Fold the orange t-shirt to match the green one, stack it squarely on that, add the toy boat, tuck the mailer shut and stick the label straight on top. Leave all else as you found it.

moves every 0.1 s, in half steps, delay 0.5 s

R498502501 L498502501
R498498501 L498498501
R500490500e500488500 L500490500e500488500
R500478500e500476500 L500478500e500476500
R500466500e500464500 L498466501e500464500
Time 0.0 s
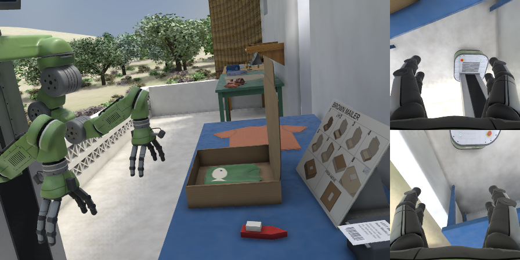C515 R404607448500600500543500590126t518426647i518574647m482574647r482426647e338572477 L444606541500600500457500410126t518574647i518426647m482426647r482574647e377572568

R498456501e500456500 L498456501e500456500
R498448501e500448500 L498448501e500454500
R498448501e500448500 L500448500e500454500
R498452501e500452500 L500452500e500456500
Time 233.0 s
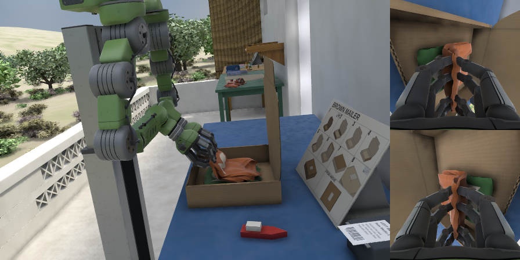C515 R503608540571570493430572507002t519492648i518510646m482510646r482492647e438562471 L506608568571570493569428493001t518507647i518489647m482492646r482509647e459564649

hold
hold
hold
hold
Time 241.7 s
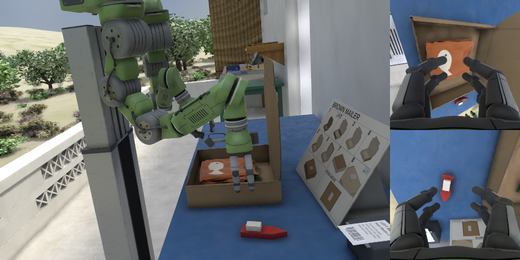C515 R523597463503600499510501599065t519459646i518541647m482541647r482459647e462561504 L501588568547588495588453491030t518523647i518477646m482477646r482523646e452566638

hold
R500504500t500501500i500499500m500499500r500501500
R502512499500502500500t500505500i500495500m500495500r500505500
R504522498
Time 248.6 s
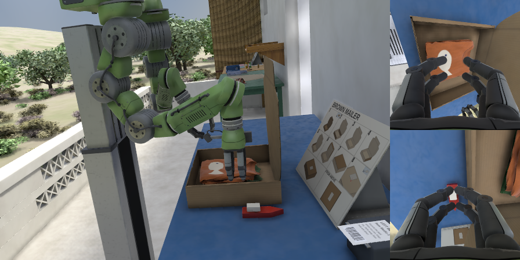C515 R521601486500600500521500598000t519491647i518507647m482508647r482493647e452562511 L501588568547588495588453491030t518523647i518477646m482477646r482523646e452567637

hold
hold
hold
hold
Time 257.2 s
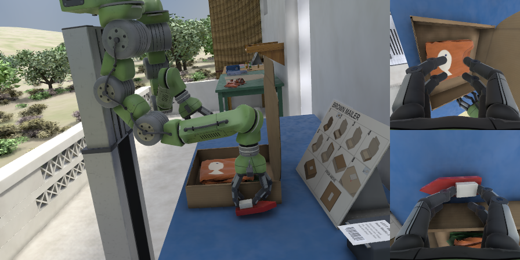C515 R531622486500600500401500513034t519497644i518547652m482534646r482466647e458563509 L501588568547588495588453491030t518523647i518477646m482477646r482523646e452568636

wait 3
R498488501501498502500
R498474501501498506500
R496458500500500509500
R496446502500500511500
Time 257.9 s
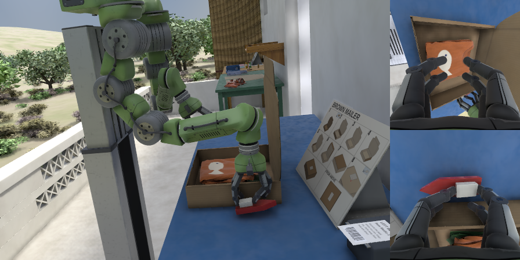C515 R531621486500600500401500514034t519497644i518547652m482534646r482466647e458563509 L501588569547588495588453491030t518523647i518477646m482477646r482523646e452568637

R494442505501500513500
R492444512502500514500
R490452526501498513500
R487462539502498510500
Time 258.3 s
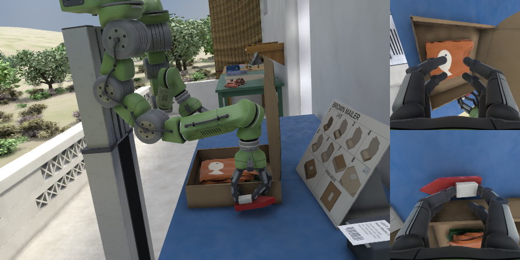C515 R531617486497600501401497513034t519497644i518547652m482534646r482466647e459562509 L501588568547588495588453491030t518523647i518477646m482477646r482523646e452568637

R485480550501498508500e491470509 Le500502500
R484494557e483484512
R485500559501498502500e479498512
R485502559e478504510
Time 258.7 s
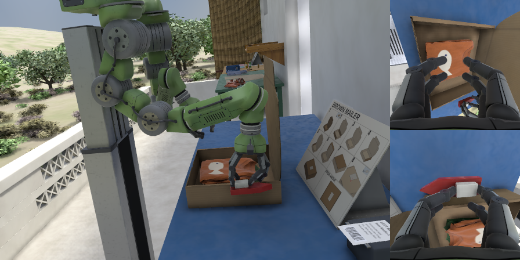C515 R529605488489599501401489513034t519497644i518547652m482535646r482466647e463556508 L501588568547588495588453491030t518523647i518477646m482477646r482523646e452568637

R483502560e480504509
R485506559500498500500e481504506
R487520554e485506505
R489536544e488512503
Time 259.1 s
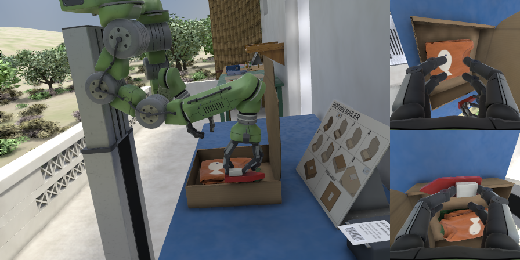C515 R526601499484599501402484511034t519497644i518547652m482535646r482466647e461550510 L501588569547588495588453491030t518523647i518477646m482477646r482523646e452568636

R492550527 Le499496503
R496558515
R497562508
R497560503
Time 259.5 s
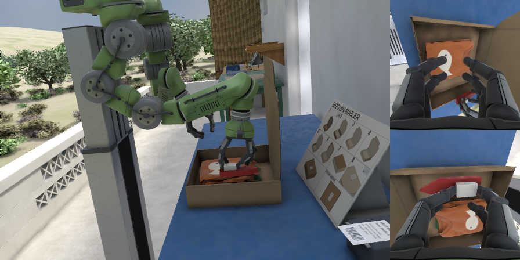C515 R523602512485599501402485510034t519497644i518547652m482535646r482466647e457551512 L501588569547588495588453491030t518523647i518477646m482477646r482523646e452569636

R498550501
R498536501
R498520501
hold
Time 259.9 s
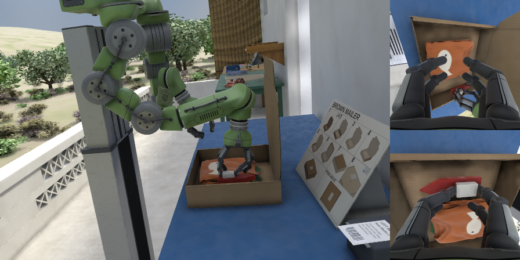C515 R522612517484599501402484510034t519497644i518547652m482535646r482466647e455555513 L501588569547588495588453491030t518523647i518477646m482477646r482523646e452568637

hold
hold
R501508502
R500514504
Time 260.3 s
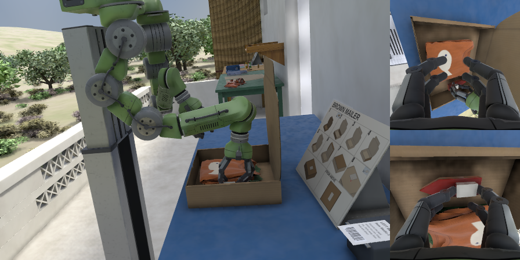C515 R522622517484599501402484510034t519497644i518547652m482535646r482466647e455560513 L501588569547588495588453491030t518523647i518477646m482477646r482523646e452568637

R501518506
R500518504
hold
hold
hold
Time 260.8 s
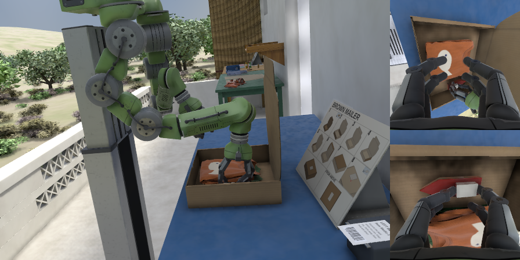C515 R521622518484599501402484510034t519497644i518547652m482535646r482466647e455560513 L501588569547588495588453491030t518523647i518477646m482477646r482523646e452568637

Rt500490503i500510499
Rt500484504i500513498
Rt500481505i500514498
Rt500483504i500509499
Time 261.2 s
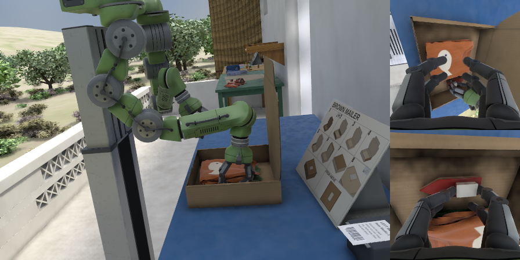C515 R522625519484599501402484510034t519497644i518547652m482535646r482466647e455562513 L501588569547588495588453491030t518523647i518477646m482477646r482523646e452568637

R500506500t500489504i500500501
Rt500496503i500496501
Rt500503502i500495501
Rt500510500
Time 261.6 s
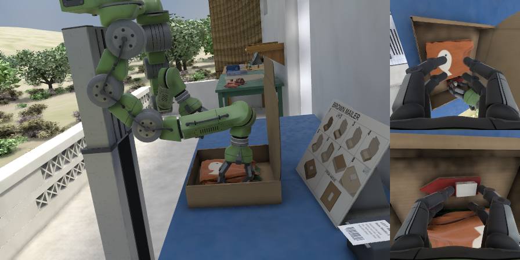C515 R522625519484599501402484510050t519490646i518555651m482535646r482466647e455562513 L501588569547588495588453491030t518523647i518477646m482477646r482523646e452568637

Rt501513498
Rt501515495
Rt501509495
Rt500499497
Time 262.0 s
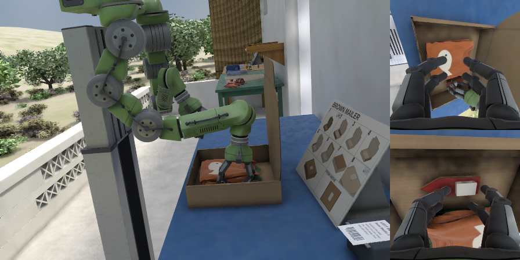C515 R522624519485599501402485510057t519485648i518558651m482535646r482466647e455561513 L501588569547588495588453491030t518523647i518477646m482477646r482523646e452568637

Rt499490501
R498498501t499487503i500499500
R498488501t499492503i500500499
R500476500i500504498
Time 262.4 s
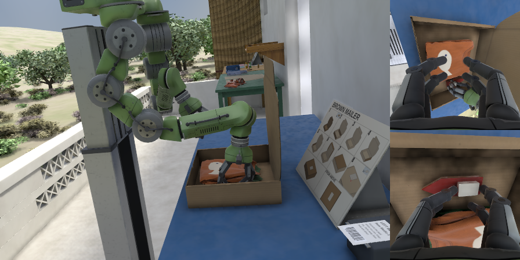C515 R522625519484599501402484510040t520500645i518556651m482535646r482466647e455562513 L501588569547588495588453491030t518523647i518477646m482477646r482523646e452568637

R500462500501500497500i500505497
R499452498499500494500i500505497
R496450495498500486500t500501500
R493450494497500479500i500500498
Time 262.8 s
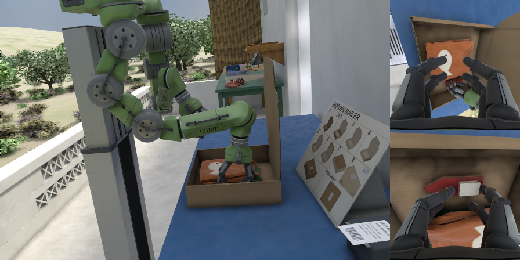C515 R522625519484599501402484510049t519491645i518556651m482535646r482466647e455562513 L501588569547588495588453491030t518523647i518477646m482477646r482523646e452568637

R492448492498500477500i500498499
R494452492499500478500i500497499
R496462495499500483500
R497476497499500487500
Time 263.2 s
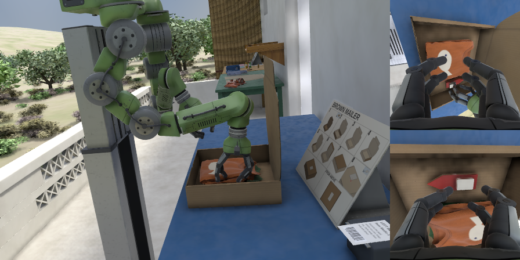C515 R522616518488599501401488510054t519490646i518560648m482535646r482466647e453559512 L501588569547588495588453491030t518523647i518477646m482477646r482523646e452568637

R499488498
R499498498499500498500
R500502500
hold
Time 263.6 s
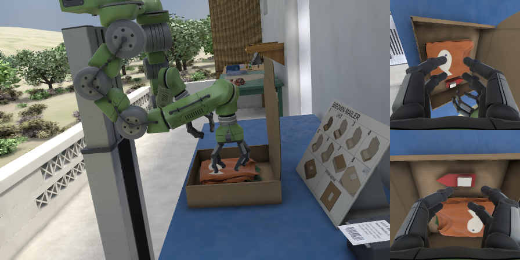C515 R521605517505600500401505510051t519490646i518558647m482535646r482466647e444558512 L501588569547588495588453491030t518523647i518477646m482477646r482523646e452568637

R500500500 L500500500
R500490500e500484500 L500488500e500486500
R500472500e500468500 L500472500e501468502
R500458500e500456500 L498458501e501456502
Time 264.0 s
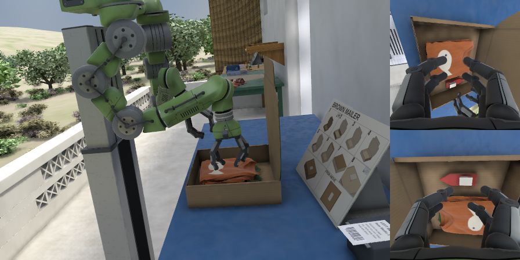C515 R521602516509600499401509510051t519490646i518557647m482535646r482466647e440557512 L501588569547588495588453491030t518523647i518477646m482477646r482523646e452568637

R498454501e500452500 L498454501e500454500
R498456501e500452500 L500456500e500454500
R500464500e500460500 L499464498e499456503
R500480500e500476500 L500480500e499474503
R500496500
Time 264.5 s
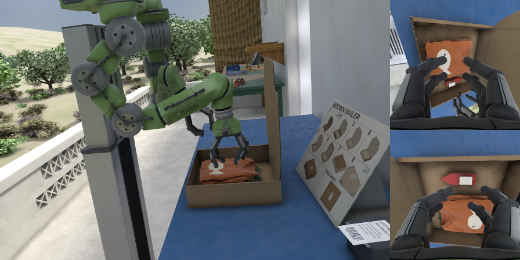C515 R521599517509600499401509510051t519490646i518557647m482535646r482466647e440554512 L501584569547588495588453491030t518523647i518477646m482477646r482523646e452565636

L500502500
hold
hold
R500496500t500497501i500495501m500496500r500504500 L503500503t500501500i500499500m500499500r500501500
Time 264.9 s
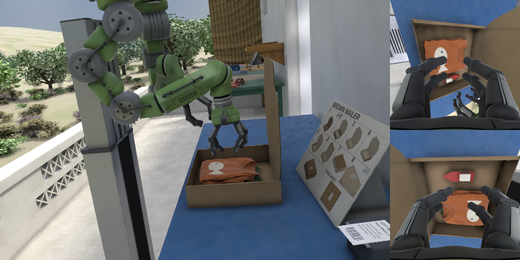C515 R521590517509600499401509510051t519490646i518557647m482535646r482466647e440544512 L501575569547588495588453491030t518523647i518477646m482477646r482523646e452555636

R504472505499500492500t500480500i500473500 L520492520494496501500t500507500i500494500m500494500r500506500e475492509
R509446509499500483500t500480500m500496500r500504500 L539486538490492502500e449486509
R510434513499500478500 L547482547487492501500i500495500m500495500r500505500e437488495
R511432515498500477500 L547480547487492501500e437496476
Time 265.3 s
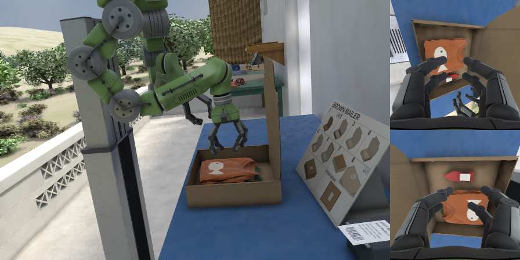C515 R521589517509600499401509510051t519490646i518557647m482535646r482466647e440543512 L501574569547588495588453491030t518523647i518477646m482477646r482523646e452554637

R513432514497500479500 L549480546487490501500
R514432511497500479500e503502497 L551478545487490501500
R514434511497500479500e505504496 L552480547487490501500
R512434512497500479500e505500496 L552480547487490501500
